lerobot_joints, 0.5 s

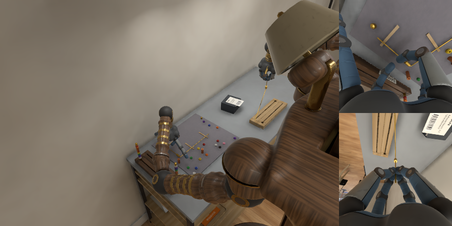R joints 96 107 -101 108 84 -72 43, 508 -743 1125, 10 -30 -95, 86 -45 23, 0, tips 0 -8 179, 9 0 180, 0 9 180, -9 0 180. L joints 16 51 -63 81 45 -105 138, 726 10 896, 0 0 -100, -2 -100 0, 12, tips 0 16 163, 146 0 158, 0 -16 163, -146 0 157. Torso joints 392. Base. Camera -98 653 2023, 60 -49 -63, -69 -72 -10
{"right_j1.pos": 96.5, "right_j2.pos": 107.5, "right_j3.pos": -100.9, "right_j4.pos": 108.3, "right_j5.pos": 84.2, "right_j6.pos": -72.0, "right_j7.pos": 43.1, "right_grip.pos": 0, "right_thumb_x.pos": 0.0, "right_thumb_y.pos": -8.0, "right_thumb_z.pos": 179.3, "right_index_x.pos": 8.7, "right_index_y.pos": 0.0, "right_index_z.pos": 179.6, "right_middle_x.pos": 0.0, "right_middle_y.pos": 9.5, "right_middle_z.pos": 179.7, "right_ring_x.pos": -9.2, "right_ring_y.pos": 0.2, "right_ring_z.pos": 179.8, "left_j1.pos": 15.8, "left_j2.pos": 50.9, "left_j3.pos": -62.7, "left_j4.pos": 81.5, "left_j5.pos": 45.4, "left_j6.pos": -104.8, "left_j7.pos": 138.3, "left_grip.pos": 6, "left_thumb_x.pos": 0.0, "left_thumb_y.pos": 15.8, "left_thumb_z.pos": 162.9, "left_index_x.pos": 145.8, "left_index_y.pos": 0.2, "left_index_z.pos": 157.7, "left_middle_x.pos": -0.3, "left_middle_y.pos": -15.8, "left_middle_z.pos": 162.6, "left_ring_x.pos": -145.9, "left_ring_y.pos": 0.0, "left_ring_z.pos": 157.2, "t1.pos": 392.2, "forward.pos": 0.0, "left.pos": 0.0, "turn_left.pos": 0.0}

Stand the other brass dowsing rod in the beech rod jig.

{"right_j1.pos": 96.8, "right_j2.pos": 102.9, "right_j3.pos": -103.1, "right_j4.pos": 94.3, "right_j5.pos": 89.8, "right_j6.pos": -74.8, "right_j7.pos": 43.2, "right_grip.pos": 0, "right_thumb_x.pos": 1.0, "right_thumb_y.pos": 6.9, "right_thumb_z.pos": 170.3, "right_index_x.pos": -9.7, "right_index_y.pos": -0.5, "right_index_z.pos": 168.1, "right_middle_x.pos": 0.0, "right_middle_y.pos": -9.0, "right_middle_z.pos": 168.3, "right_ring_x.pos": 8.8, "right_ring_y.pos": 0.2, "right_ring_z.pos": 168.8, "left_j1.pos": 15.7, "left_j2.pos": 50.9, "left_j3.pos": -62.7, "left_j4.pos": 81.4, "left_j5.pos": 45.4, "left_j6.pos": -104.8, "left_j7.pos": 138.3, "left_grip.pos": 6, "left_thumb_x.pos": 0.0, "left_thumb_y.pos": 15.4, "left_thumb_z.pos": 162.3, "left_index_x.pos": 146.3, "left_index_y.pos": 0.2, "left_index_z.pos": 157.5, "left_middle_x.pos": 0.2, "left_middle_y.pos": -15.3, "left_middle_z.pos": 162.2, "left_ring_x.pos": -145.3, "left_ring_y.pos": 0.0, "left_ring_z.pos": 157.9, "t1.pos": 391.0, "forward.pos": 0.0, "left.pos": 0.0, "turn_left.pos": 0.0}
